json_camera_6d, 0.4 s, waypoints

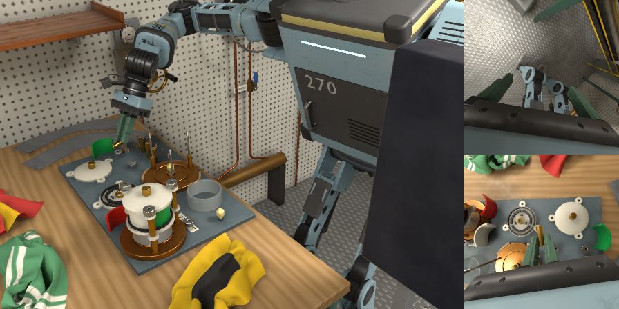R -298 -46 1183, -29 95 12, -76 -30 58, 12. L 389 253 1082, -24 75 62, -88 -43 18, 110. Base. Camera 1487, -3 -86 -51
{"right": {"position": [-0.298, -0.046, 1.183], "rotation": [-0.584, -0.073, -0.809, -0.759, -0.305, 0.575], "gripper": 0.012}, "left": {"position": [0.389, 0.253, 1.082], "rotation": [-0.401, 0.504, -0.765, -0.885, -0.430, 0.180], "gripper": 0.110}, "base": [0.000, 0.000, 0.000]}

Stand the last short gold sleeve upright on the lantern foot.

{"right": {"position": [-0.248, -0.054, 1.147], "rotation": [-0.901, 0.279, -0.333, -0.428, -0.439, 0.790], "gripper": 0.008}, "left": {"position": [0.389, 0.254, 1.082], "rotation": [-0.401, 0.505, -0.765, -0.885, -0.429, 0.180], "gripper": 0.110}, "base": [0.000, 0.000, 0.000]}
